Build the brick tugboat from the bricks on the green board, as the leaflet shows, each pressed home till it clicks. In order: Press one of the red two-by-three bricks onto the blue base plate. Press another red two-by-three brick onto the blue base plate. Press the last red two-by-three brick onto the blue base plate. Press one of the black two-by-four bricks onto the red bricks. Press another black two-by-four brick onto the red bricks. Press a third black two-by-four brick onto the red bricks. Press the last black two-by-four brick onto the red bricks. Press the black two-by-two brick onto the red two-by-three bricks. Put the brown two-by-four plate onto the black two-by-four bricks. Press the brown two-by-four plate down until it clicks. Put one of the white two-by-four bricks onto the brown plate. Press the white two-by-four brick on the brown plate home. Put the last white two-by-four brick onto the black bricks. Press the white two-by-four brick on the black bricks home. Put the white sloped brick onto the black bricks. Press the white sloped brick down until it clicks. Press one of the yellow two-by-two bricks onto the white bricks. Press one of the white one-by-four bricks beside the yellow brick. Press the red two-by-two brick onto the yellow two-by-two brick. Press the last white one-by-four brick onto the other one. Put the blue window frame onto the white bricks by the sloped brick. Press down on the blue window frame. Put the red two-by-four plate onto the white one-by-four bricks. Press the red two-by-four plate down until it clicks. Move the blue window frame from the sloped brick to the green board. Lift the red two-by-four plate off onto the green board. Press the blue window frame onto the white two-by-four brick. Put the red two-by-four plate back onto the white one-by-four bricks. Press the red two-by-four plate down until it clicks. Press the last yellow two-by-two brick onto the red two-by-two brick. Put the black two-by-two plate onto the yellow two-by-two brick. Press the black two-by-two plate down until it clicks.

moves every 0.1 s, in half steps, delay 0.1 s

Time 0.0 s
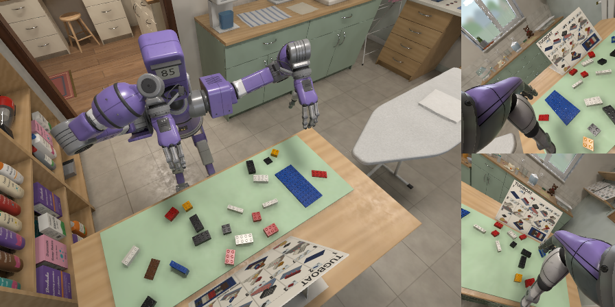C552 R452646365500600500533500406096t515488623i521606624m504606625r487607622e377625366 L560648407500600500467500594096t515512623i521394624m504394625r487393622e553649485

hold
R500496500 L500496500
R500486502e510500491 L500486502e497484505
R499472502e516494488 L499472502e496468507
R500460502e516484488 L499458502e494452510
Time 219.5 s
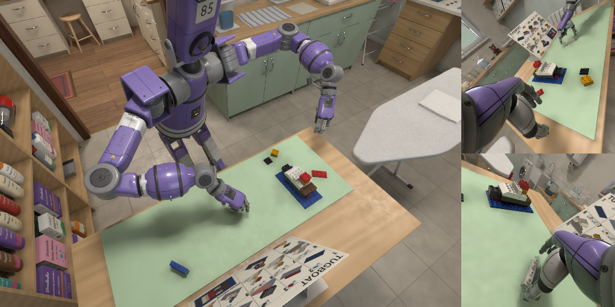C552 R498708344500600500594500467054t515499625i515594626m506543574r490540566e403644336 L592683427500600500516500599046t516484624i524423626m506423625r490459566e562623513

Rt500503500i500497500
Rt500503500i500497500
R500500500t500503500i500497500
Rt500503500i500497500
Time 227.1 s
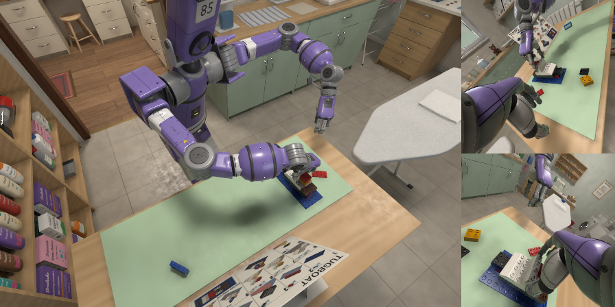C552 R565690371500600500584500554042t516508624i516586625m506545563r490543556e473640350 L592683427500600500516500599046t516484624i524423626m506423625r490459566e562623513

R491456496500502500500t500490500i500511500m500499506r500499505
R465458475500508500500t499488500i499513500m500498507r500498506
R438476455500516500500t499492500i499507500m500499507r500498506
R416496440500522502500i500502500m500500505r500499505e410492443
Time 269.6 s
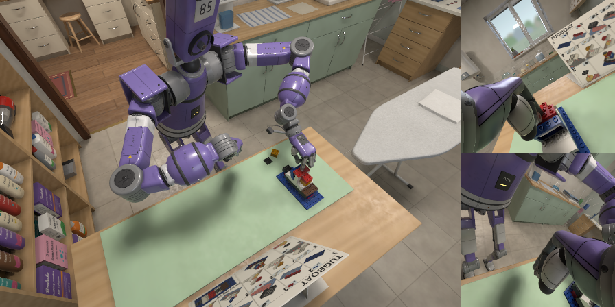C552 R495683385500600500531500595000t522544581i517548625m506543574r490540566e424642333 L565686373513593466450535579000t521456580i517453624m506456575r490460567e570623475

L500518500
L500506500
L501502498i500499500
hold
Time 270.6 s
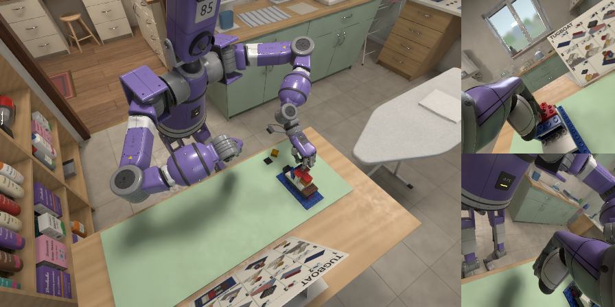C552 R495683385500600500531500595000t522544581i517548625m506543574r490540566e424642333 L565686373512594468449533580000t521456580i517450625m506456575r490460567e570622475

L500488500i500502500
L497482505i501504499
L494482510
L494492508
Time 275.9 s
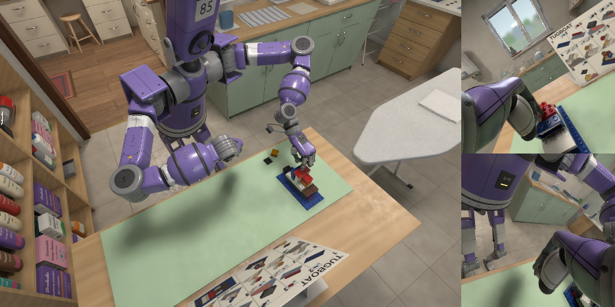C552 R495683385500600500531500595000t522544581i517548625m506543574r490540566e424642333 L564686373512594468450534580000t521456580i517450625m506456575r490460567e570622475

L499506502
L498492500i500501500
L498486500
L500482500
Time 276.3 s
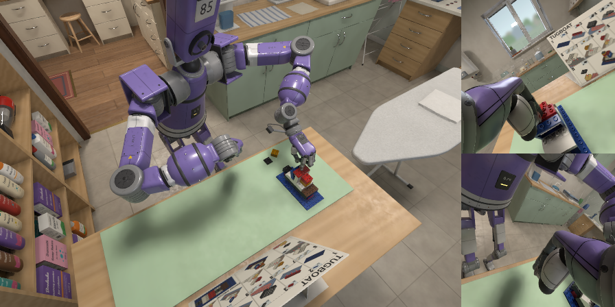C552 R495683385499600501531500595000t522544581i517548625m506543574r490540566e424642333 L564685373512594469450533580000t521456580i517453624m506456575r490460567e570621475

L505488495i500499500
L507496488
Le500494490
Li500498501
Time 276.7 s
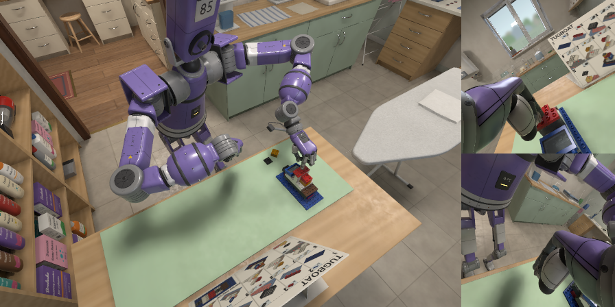C552 R495683385500600500531500595000t522544581i517548625m506543574r490540566e424642333 L565683372512594469450533580000t521456580i518454624m506456575r490460567e570620474

Li500498501
hold
hold
hold
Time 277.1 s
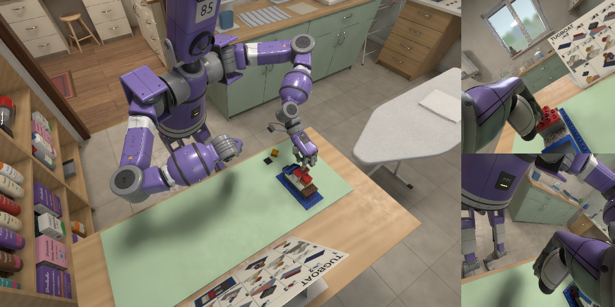C552 R495683385500600500531500595000t522544581i517548625m506543574r490540566e424642333 L565683372512594469450533580000t521456580i518452625m506456575r490460567e570620474

hold
L500504502
L499506502
L499514502
L500522502
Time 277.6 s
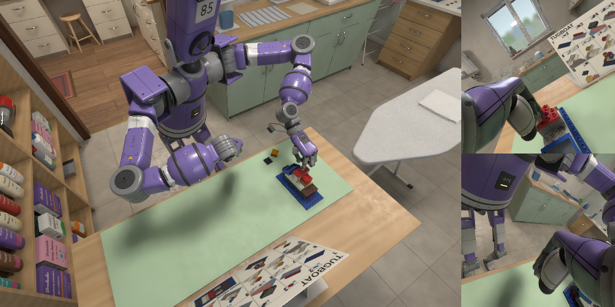C552 R495683385500600500531500595000t522544581i517548625m506543574r490540566e424642333 L565684372512594469450533580000t521456580i518452625m506456575r490460567e570621474

L502532500
L500540502
L500542502i499499500
Li499499500
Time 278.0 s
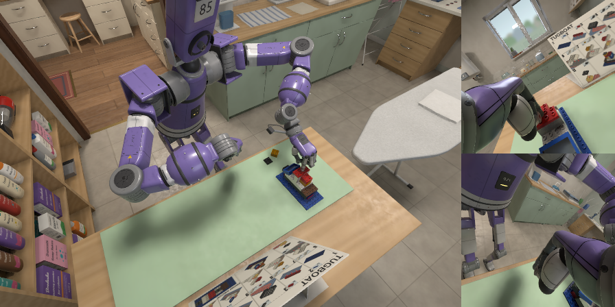C552 R495683385500600500531500595000t522544581i517548625m506543574r490540566e424642333 L565685372513593466450536579000t521456580i517452624m506456575r490460567e570623474

hold
L502538501i500501500
L502526501
L502512501e499492494
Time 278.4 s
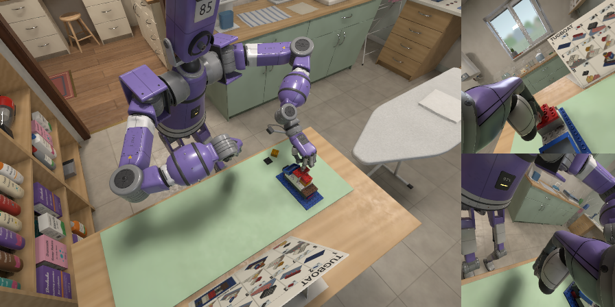C552 R495683385500600500531500595000t522544581i517548625m506543574r490540566e424643333 L565685372513593467450535579000t521456580i517452625m506456575r490460567e570623475

L502510500i500499500
hold
L500510502i500499500
hold
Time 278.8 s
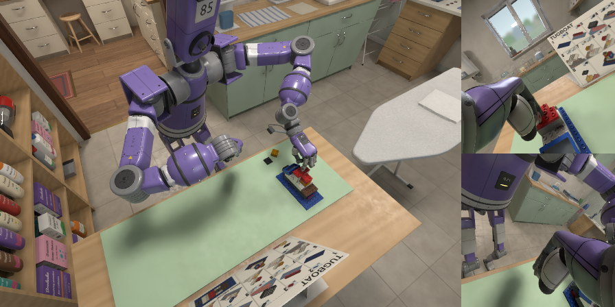C552 R495683385500600500531500595000t522544581i517548625m506543574r490540566e424642333 L565685372512594468450534580000t521456580i517452624m506456575r490460567e570621474

Li500501500
hold
hold
Rt499501507i499509502 Li500499500
Rt497492529i497527505
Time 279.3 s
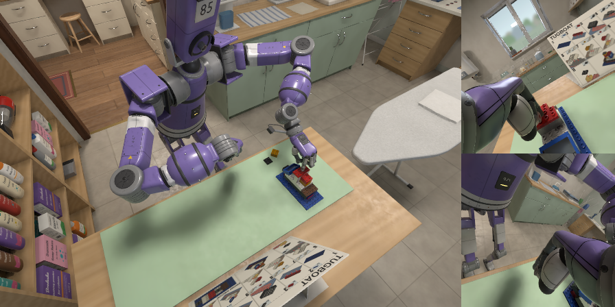C552 R495683385500600500531500595000t522544581i517548625m506543574r490540566e424642333 L565685372512594468450533580000t521456580i517452624m506456575r490460567e570621474

Rt495468542i498541503
Rt495449533i498546497 Li499498501
Rt497455514i501532495 Li499497501
Rt499473500 Li499498500
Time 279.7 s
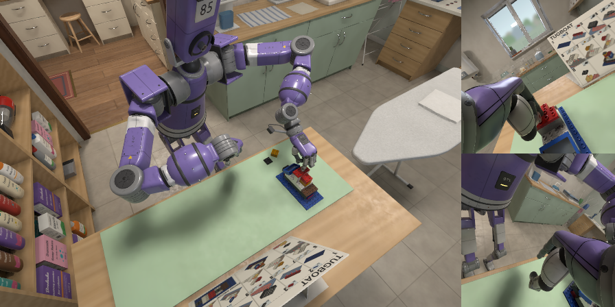C552 R495683385500600500531500595049t516506626i514596627m506543574r490540566e424642333 L565685372512594468450533580000t521456580i517452625m506456575r490460567e570621474

Rt500489497i501506498 Li500500499
Li499498500
Rt500504501i500497501 L502508501i500502500
Rt499506502 L500500502i500502500
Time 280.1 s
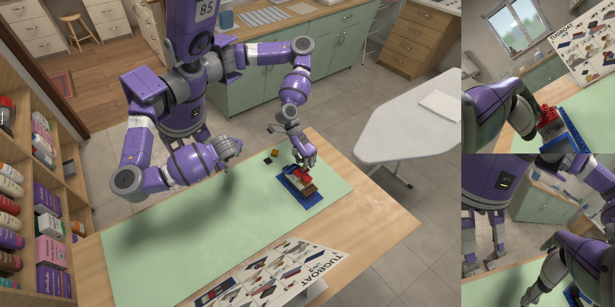C552 R495683385500600500531500595070t516488623i516603625m506543574r490540566e424642333 L565685372512594468450533580000t521456580i517451624m506456575r490460567e570621474

Rt499511503i499494502m500500499r500500499 L500488502i500504499
Rt499502500i499499500m501500500r500501500 L502460500i500503499
R502500500500500498500t500502500i500498500r500501500 L502436500502506500500i500501500e495456515
R511500502496504493500t500507501i500492502m500500498r500500498 L504438501504518501500i500498501e492448520
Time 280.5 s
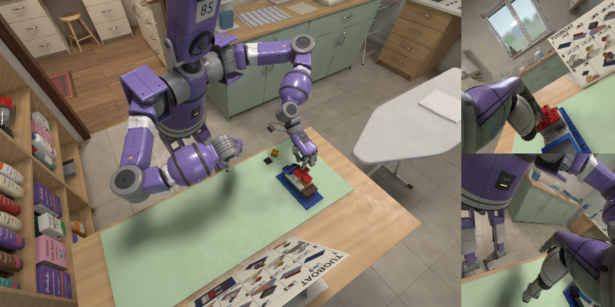C552 R495683385500600500531500595059t515496625i515599626m506543574r490541566e424643333 L565680372512594469450533580000t521456580i518454624m506456575r490460567e570617476

R521500503495508487500t500498500i500501500m499500500r500499500 L507460504507530503500
R536498504493512481500i500502499m500500501 L509478504509536502500e492468520
R546502503491516478500 L510496506511540502500e493474514
R550498504488518474500 L509498504509538502500e493472504
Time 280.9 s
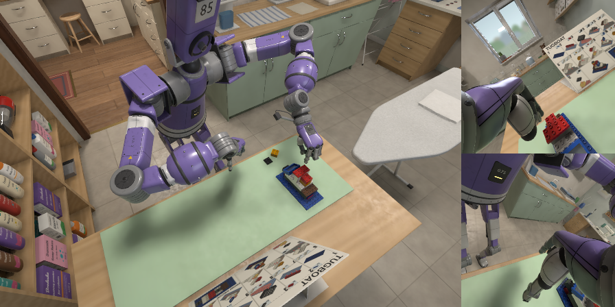C552 R501683385509599496537500593060t515495625i515598626m506543574r490540566e425643333 L566673373505596472468528590000t521456580i518452625m506456575r490460567e568609480

R551498506487520472500 L509498504509538502500e490466494
R549496507487518472500 L509492502506534501500e493476489
R547504507488518474500 L508500500508532498500e503510495
R547502507486518477500 L506500501508534498500e513544501
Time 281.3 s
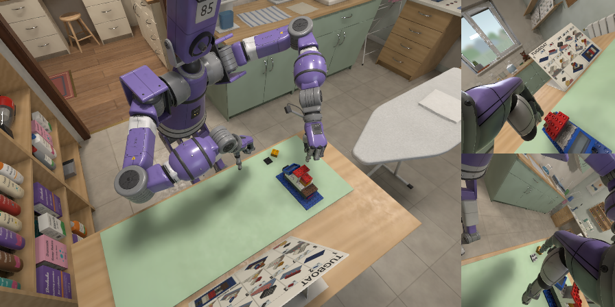C552 R512682386526595485549501587062t515494625i515599625m507543575r490540566e428644333 L568672374498597477491523597000t521456580i518452625m506456575r490460567e567606479

R551506506484520475500 L507502504508538500500
R555506507483518473500 L507498504508540498500
R555510507481518474500 L507500504508538498500
R555512507480520476500 L505498503507538496500
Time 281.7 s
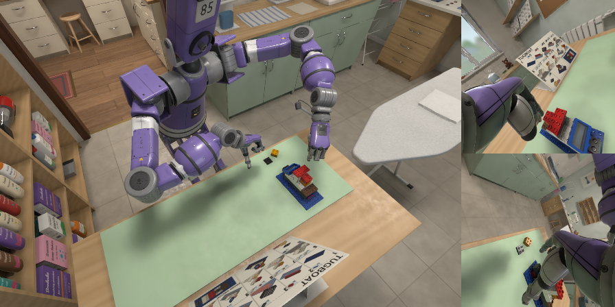C552 R523683387539587471560500580062t515494625i515599625m507543575r490540566e435648335 L569672375494598484517517597000t521456580i518452625m506456575r490460567e570616477

R558514509480522476500 L507500503507540496500
R558518509480520476500 L507500503507540496500
R557520507478520476500 L507498503507538494500e499508461
R557522507476522477500e558546538 L507498503507538494500
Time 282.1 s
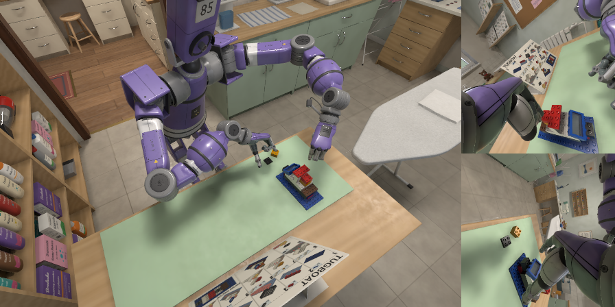C552 R535685388547574453571500571062t515494625i515599625m507543575r490540566e446658341 L571671376493599490543512589000t521456580i518452625m506456575r490460567e570620471

R557524507475522479500 L507498504507538494500
R557524507475520479500 L505498505505540495500
R555524507475518481500 L505500505504540493500
R545520506478516485500 L507498503504538493500e490498457
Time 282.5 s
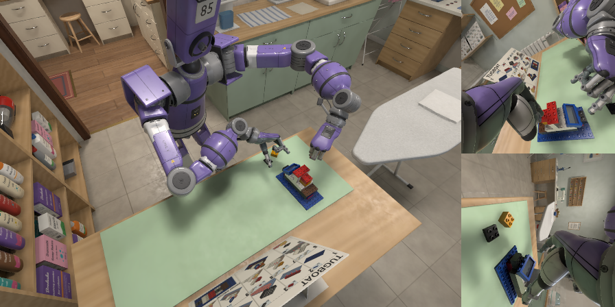C552 R547689388549558435580500560062t515494625i515599625m507543575r490540566e457666350 L572671377495600495566507575000t521456580i518452625m506456575r490460567e569621463

R534516504483512490500 L507498503506534492500
R521510501488508495500 L504498501504530493500
L502500501503522495500
R502502501 L502500501501514498500
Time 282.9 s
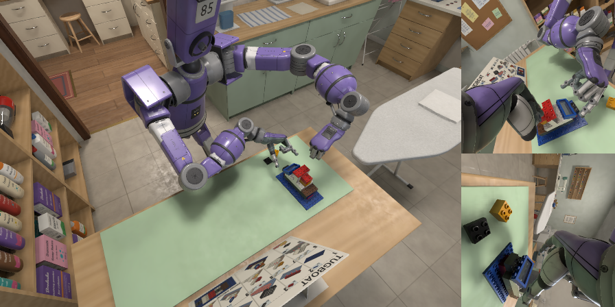C552 R553691389547547426584500554062t515494625i515599625m507543575r490540566e462669355 L573671377499600499582501557000t521456580i518452625m506456575r490460567e567621455

hold
L500502500502502500500
hold
hold
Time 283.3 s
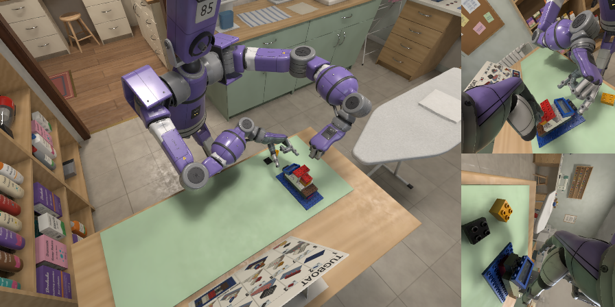C552 R553691389547547426584500554062t515494625i515599625m507543575r490540566e462669355 L574671378500600500584500554000t521456580i518452625m506456575r490460567e567621454

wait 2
Lt500500508i498491502
Lt498507527i497472504
Lt496530542i497458503
Lt495553533i499451497
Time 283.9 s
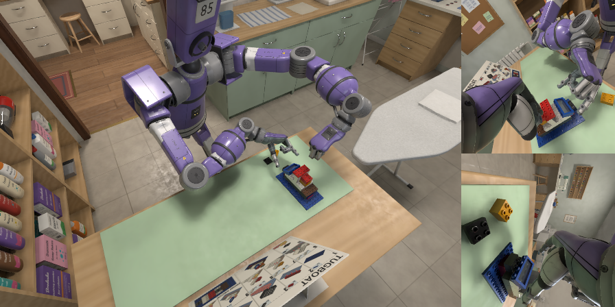C552 R553691389547547426584500554062t515494625i515599625m507543575r490540566e462669355 L574671378500600500584500554000t520458599i515438628m506456575r490460567e567621454

Lt496548515
Lt499526501i501480496
Lt500510498i500491497
hold
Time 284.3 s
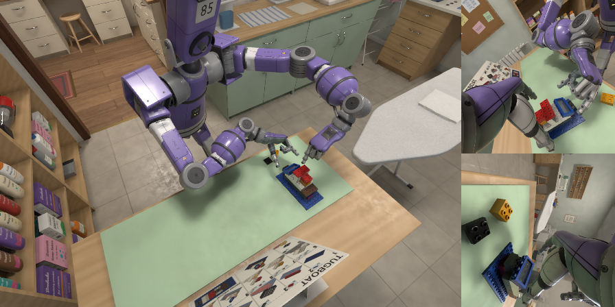C552 R553691389547547426584500554062t515494625i515599625m507543575r490540566e462669355 L574671378500600500584500554068t515509624i515397625m506456575r490460567e567621454

hold
hold
hold
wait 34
R505518488i500496500
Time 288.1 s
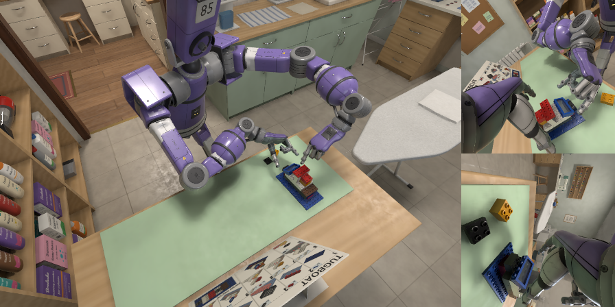C552 R553691389547547426584500554062t515494625i515599625m507543575r490540566e462669355 L574671378500600500584500554072t515512623i515395623m506456575r490460567e567621454

R513536478500498498500t500503499i500495500
R518544471
R517536475t500503499i500499500
R511520485t500501500i500498500
